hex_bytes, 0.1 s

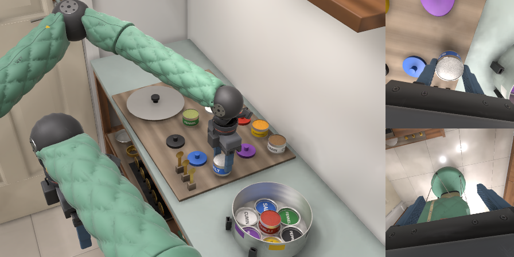R -223 715 587, 0 100 0, 45 0 -89, 110. L 92 918 970, 0 100 -1, 44 0 -90, 52. Base. Camera 975, 0 63 77, 100 -1 0

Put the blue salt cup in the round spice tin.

7FB7FF7FE80080080000080382370E8007FF7C69D1800800800
